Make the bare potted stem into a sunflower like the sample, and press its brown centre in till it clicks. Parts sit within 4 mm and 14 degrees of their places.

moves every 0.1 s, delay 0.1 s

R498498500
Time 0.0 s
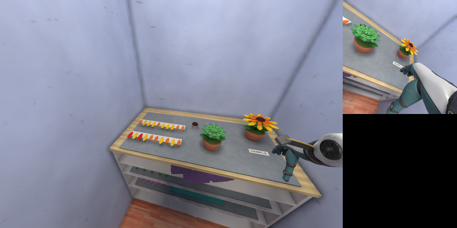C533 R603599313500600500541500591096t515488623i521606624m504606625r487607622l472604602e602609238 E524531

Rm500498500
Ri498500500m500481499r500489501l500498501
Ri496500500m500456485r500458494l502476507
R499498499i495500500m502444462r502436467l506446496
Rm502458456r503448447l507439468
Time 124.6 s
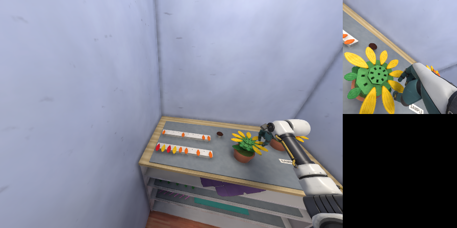C532 R638628373500600500520500598017t515525624i515569625m507544570r490539563l478539558e608595274 E490531

R493480500500497499500m500500502r500500502
R485477502499494499500m500500502
R469480507499489499500m500500501r500501501
R454486511499484499500
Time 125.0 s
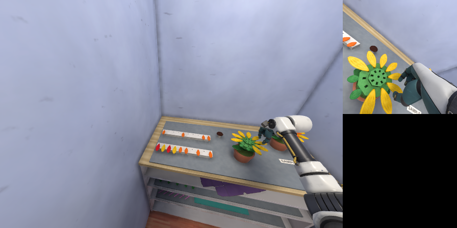C532 R636622373500600500516500599018t514524624i515570625m506544573r490539565l479539559e608594276 E490531

R439494513499479498500
R432498514499477498500
R426502513499476498500
R424504512500475497500
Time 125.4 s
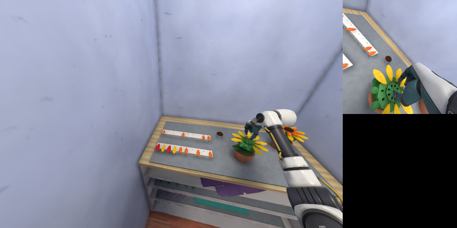C532 R615619378503600499491502600017t514524624i515570625m506543574r490540566l479539559e600598282 E490531

R424507511500476497500
R425508510501477498500
R424509508501477498500
R424510507501477498500
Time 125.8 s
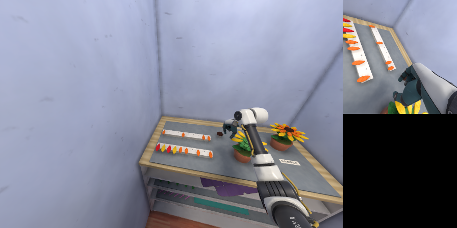C532 R587622383507600500460502592017t514524624i515570625m506543574r490540566l479539559e584606291 E490531

R425511506501477498500
R425513506501478499500
R426514504502479499500
R425515504502479499500
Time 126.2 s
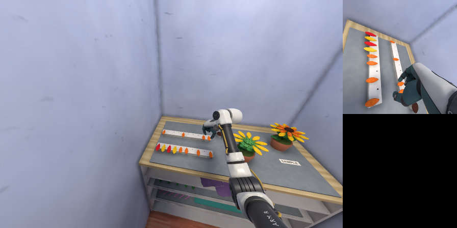C532 R558627386509600504434503575017t514524624i515570625m506543574r490540566l479539559e564611297 E490531

R426515503503479499500
R426516502503479499500
R427518501503480499500
R430518501502481499500
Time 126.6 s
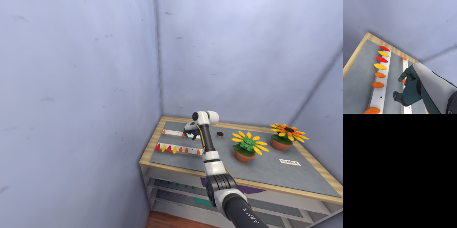C532 R532633388508599509417502556017t514524624i515570625m506543574r490540566l479539559e544612299 E490531

R434518500502483500500
R440517500502485500500
R449517499502487500500
R458515499502489501500
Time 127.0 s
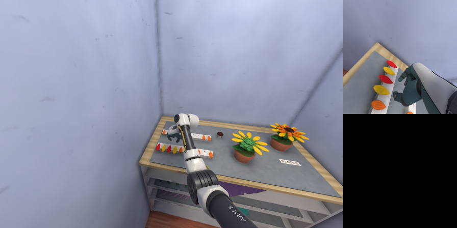C532 R503641389506599514405501531017t514524624i515570625m506543574r490540566l479539559e528608300 E490531

R467514498502492501500
R475513498502494501500
R485511498
R494508499
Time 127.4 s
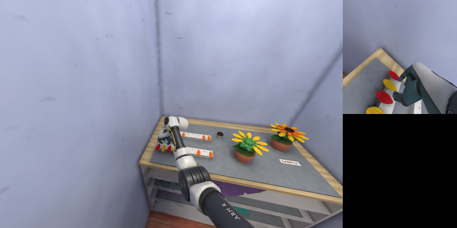C532 R489648389504599517402500520017t514524624i515570625m506543574r490540566l479539559e521604301 E490531

R499504499500500500500
hold
hold
hold
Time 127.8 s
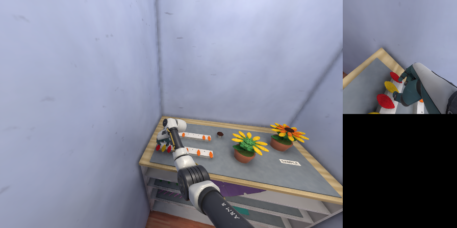C532 R488650389503598517402500518017t514524624i515570625m506543574r490540566l479539559e521603301 E490531

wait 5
R500499499
hold
hold
hold
R500501498t501502500i501499500
R500506498500501500500t501506499i501496499m500500498r500500498l500500498
R500510498500502500500t500502500i500499500m499500500r500500501l500500501
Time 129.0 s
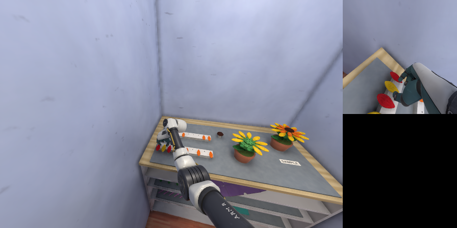C532 R488651389503598517402500518017t515524624i515570625m506543574r490540566l479539559e521603301 E490531

R499511499t500504499i500496499m500500498r500500499l500500499
R499510499501502500500t500497501i500501501m500500501r500500501l500500501
R499508499t500502500i500499500
R499505498t500497501i499502501m500500502
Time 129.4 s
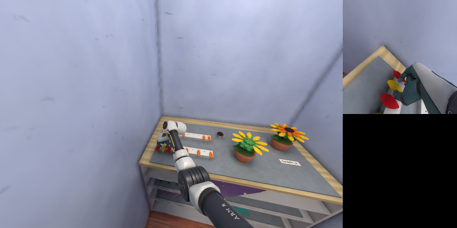C532 R488656389503598517402500521012t515528624i516567624m506543572r490540565l478539559e521604301 E490531

R499503498
hold
hold
Ri500499500
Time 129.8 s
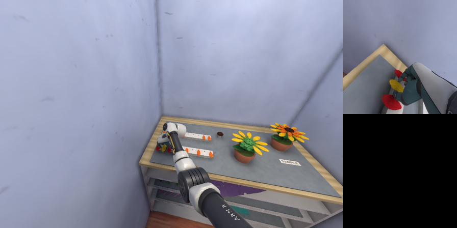C532 R488658389504598517402500521015t515526625i515569626m506543574r490540566l478539559e521605300 E490531

hold
hold
Rt500506500i500494500
hold
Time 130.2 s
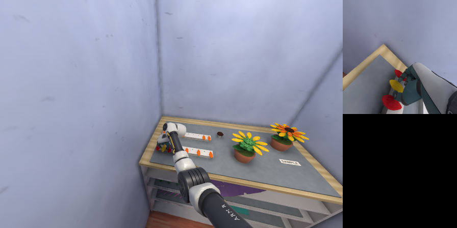C532 R488658389503598518402500521016t515525625i515569626m506543574r490540566l478539559e521605300 E490531

Rt500506500i500493500
Ri501493500
Rt500504499i501494499m500500499
R500499499t500506498i501493498m500500497r500500497l501500498
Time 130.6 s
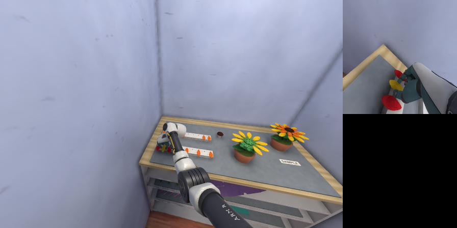C532 R488657389503598518402500521009t515530625i515565626m506543574r490540566l478539559e521605300 E490531

Rt501507498
Rt501509498i501491498m500500497r500500497l501500497
R500497499m500500497r500500497
R500493499m500500497l500500498
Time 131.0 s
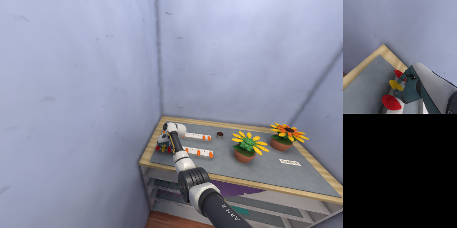C532 R488657389503598517402500521007t515531624i515563626m506543571r490540563l479539557e521605300 E490531

R499488499
R499483499m500500497r500501498l500501498
R499481498
R499481498
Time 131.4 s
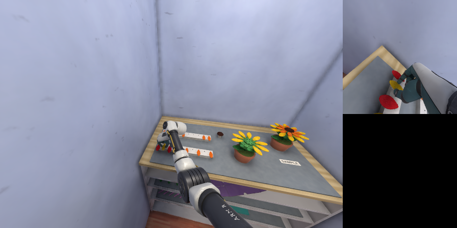C532 R488653389503598517402500521006t515531625i515562626m507544568r490540560l479540555e521605300 E490531

R501482498
R506480499499501499500
R516478498499502499500
R527477497499504500500r500501499
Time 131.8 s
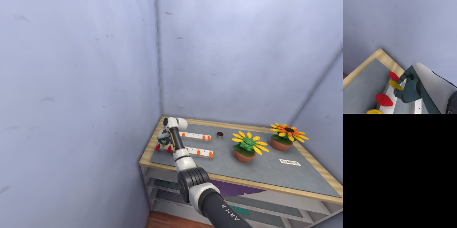C532 R489647389504598517402500522006t515532625i515561626m507544567r490541560l479540554e521605300 E490531

R541476495499507501500
R552474495498509501500
R562473494498511500500
R568472493498512500500
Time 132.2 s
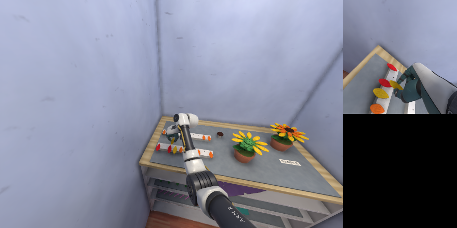C532 R507637387505599515405500531005t515532624i515561626m507544567r490541559l479540554e529609299 E490531

R571474491498513501500
R572474490497514501500
R572477489497514501500
R573477489498515501500
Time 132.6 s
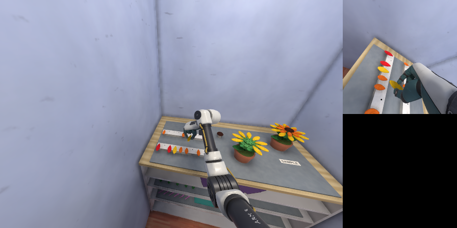C532 R534628384506599511412500548005t515532624i515561626m507544567r490541559l479540554e548612299 E490531

R572479488498516501500
R572478487498517501500
R572480486498517502500
R572482485498517502500
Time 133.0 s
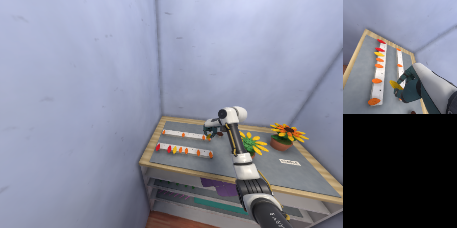C532 R563620380506600507425500566005t515532624i515561626m507544567r490541559l479540554e572610294 E490531

R569485485498517502500
R565487484498518502500
R556491484499517501500
R548495485499515501500
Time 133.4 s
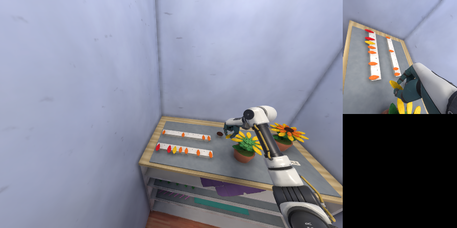C532 R590615374504600503442500582005t515532624i515561626m507544567r490541559l479540554e595602284 E490531

R538500487500512501500
R529505489500511501500
R518508491500507500500
R508509495500504500500
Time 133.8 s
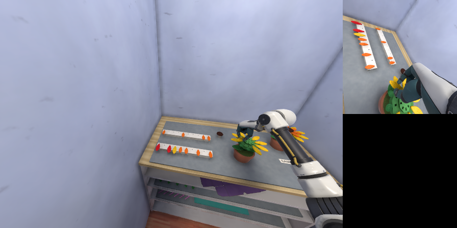C532 R604616369503600502457500590005t515532624i515561626m507544567r490541559l479540554e609594273 E490531

R502507498
hold
hold
hold
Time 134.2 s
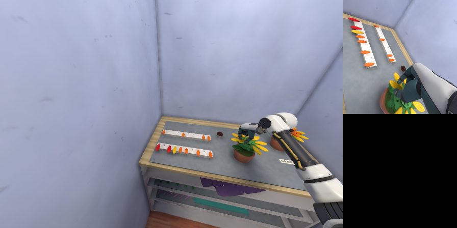C532 R605619369503600502459500591005t515532624i515561626m507544567r490541559l479540554e611594270 E490531

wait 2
R498500499
R498502499500501500500
R498504500
R498504500500502500500
R499505499
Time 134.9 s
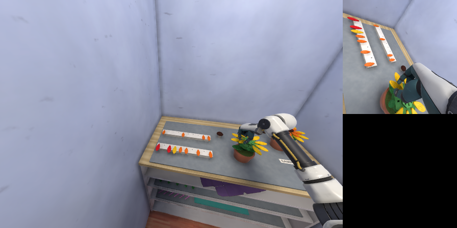C532 R605620369503600502459500591005t515532624i515561626m507544567r490541559l479540554e610594270 E490531

R499505499
R499505499
R499504499
R499504499
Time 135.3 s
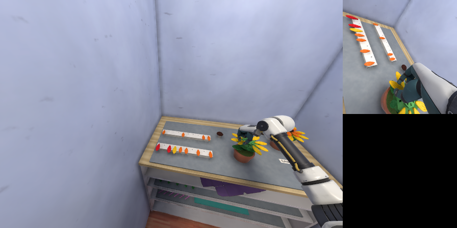C532 R605623369503600502461500592005t515532624i515561626m507544567r490541559l479540554e610596270 E490531

R499504499
R499504499t502507499
R499504499t502506499i501494498
R499504499t502505499i501495498r500500501
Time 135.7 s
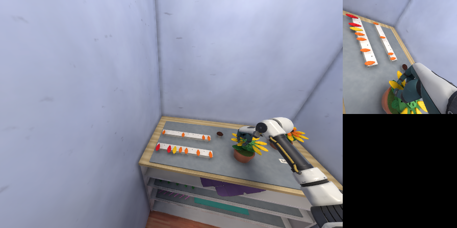C532 R605625369503600502461500592005t515532625i515561626m507544567r490541559l479540554e610596269 E490531

R499504499t501505498m500500501
R499503499l500500501
R499502499t500505499
hold
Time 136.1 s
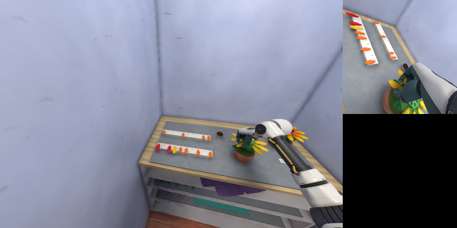C532 R605627369503600502460500592005t517532624i516561625m507544567r490541560l479540554e609597269 E490531

hold
hold
hold
Rt500503499i500498499
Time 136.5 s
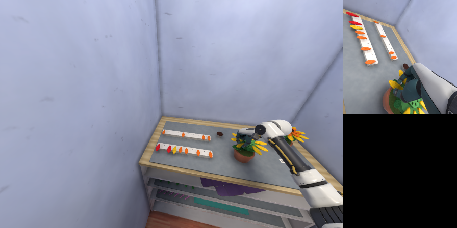C532 R605628369503600502460500592005t516532625i516561625m507544568r490541560l478540555e609598269 E490531

Rt500499500i500501500
Rt500497500i500502500
Rt500495500i500504500
Rt500491500i500508500m500500502r500500502l500500501
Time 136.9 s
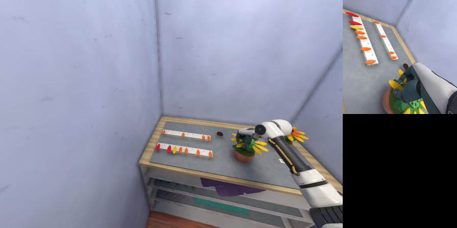C532 R605628369503600502460500592008t516531625i516563625m507544568r490541560l478540555e609598269 E490531

Rt499493500m500499503l500499502
Rt499496500i499504500m500499504r500500503l501499503
Rm500499503l501499503
Rt499501500m500500502r500500502
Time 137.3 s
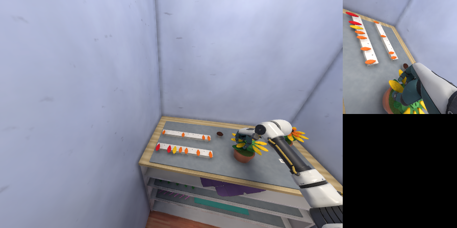C532 R605628369503600502461500592019t516523625i515570625m507543571r490541562l478539557e609598269 E490531

Rm500501502r499500502l500500502
R499495499
R499491499
R496484500500499500500m499500501r500499501
R491479501500497500500
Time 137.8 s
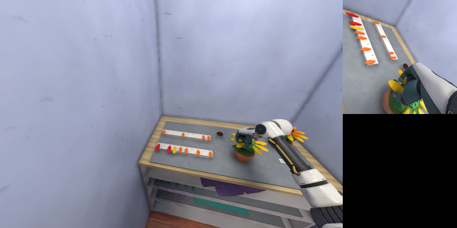C532 R605627369503600502461500592018t515524625i515570625m507543573r490541565l479539560e609597269 E490531

R479481502500493499500
R464490504500489499500
R449501506500485500500
R439507508500482500500
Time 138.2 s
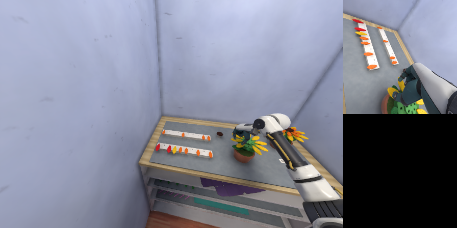C532 R598621370504600502453500588018t515524625i515570625m506543574r490540566l479539560e606599273 E490531

R433511509500480499500
R431514510500480499500
R430516510501480499500
R430517510501480500500
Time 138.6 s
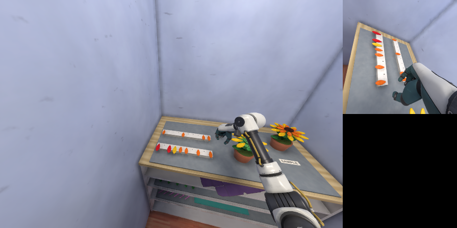C532 R574625374504600503432500574018t515524625i515570625m506543574r490540566l479539560e588610284 E490531

R431517510501480500500
R432518510500481500500
R433519509500481499500
R434519509501482499500
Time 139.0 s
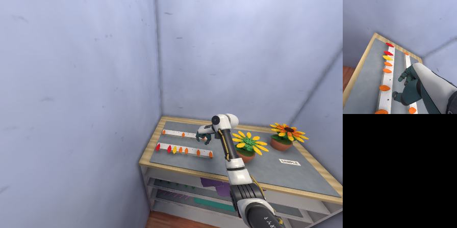C532 R547633378503600505415500553018t515524625i515570625m506543574r490540566l479539560e564615293 E490531

R438518509501483500500
R444517509501485500500
R452516507501487500500
R459515506501490500500
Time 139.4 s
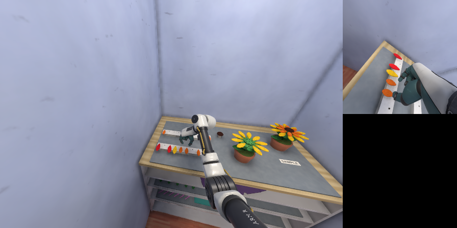C532 R523641382502600506405500531018t515524625i515570625m506543574r490540566l479539560e544612299 E490531

R468514504501492500500
R475513504501494500500
R485512502501496500500
R493509500
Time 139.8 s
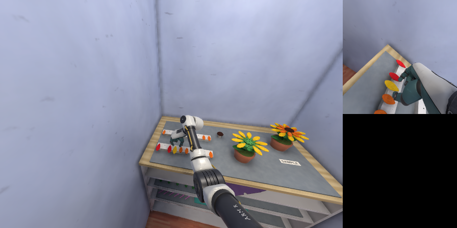C532 R510647384502600507402500520018t515524625i515570625m506543574r490540566l479539560e535608301 E490531

R498506499
hold
hold
hold
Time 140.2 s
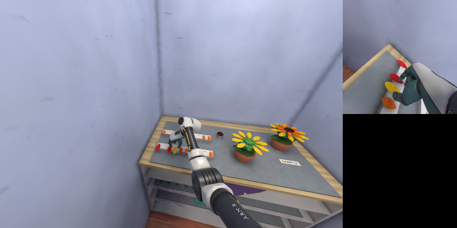C532 R508650385501600507402500518018t515524625i515570625m506543574r490540566l479539560e534607302 E490531

hold
R500502498t500503499i500498500
R500506499t500501500
R500511499
R500512499
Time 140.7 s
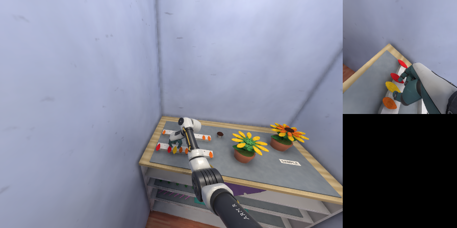C532 R508652385501600507402500518016t515525624i515569625m506543574r490540566l479539560e534608302 E490531

R500511498
R499508499
R499505499
R499503499
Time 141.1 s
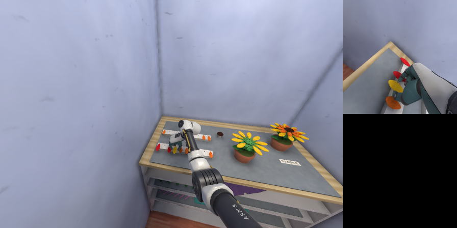C532 R508657385501600507402500518016t515525625i515569625m506543574r490540566l479539560e534608301 E490531

hold
hold
hold
Rt500507500i500495500
hold
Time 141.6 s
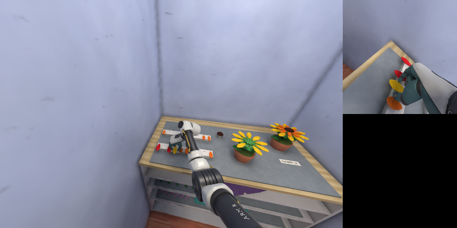C532 R508658385501600507402500518016t515525625i515569625m506543574r490540566l479539560e534608302 E490531

Ri500494500
Rt500507499i500494500
Rt500505498i500496499
Rt501508498i501494498m500500498r500500498l500500498
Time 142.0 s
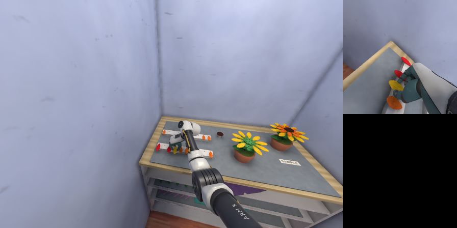C532 R508658385501600507402500518009t515529625i515564626m506543574r490540566l479539560e534608302 E490531

Rm501500497r500500497l501500497
Rt501509498i501493498
R499497498m500500497r500500497l501501497
R499493498
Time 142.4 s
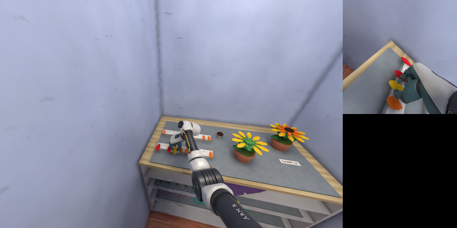C532 R508658385501600507402500518007t515531625i515563625m507543571r490540563l479539557e534608302 E490531

R499488499m500500497r500501497l500500498
R499483499m500500497l500501498
R499482499
R499481499
